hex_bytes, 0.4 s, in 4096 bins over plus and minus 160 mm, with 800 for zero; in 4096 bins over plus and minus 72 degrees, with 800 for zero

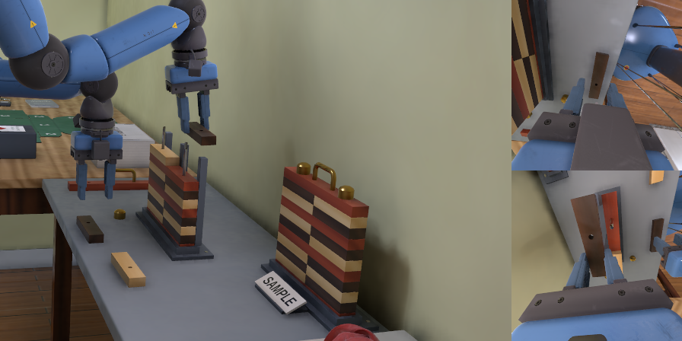R -99 275 1525, 13 99 9, -92 15 -36, 30. L -290 427 1506, 1 100 1, -92 1 -40, 44. Base. Camera 520, 2 23 97, 100 -9 0

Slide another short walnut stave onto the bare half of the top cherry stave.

82E8647BB83E7F77EBFED85181E8C17EE7F1801880800800800
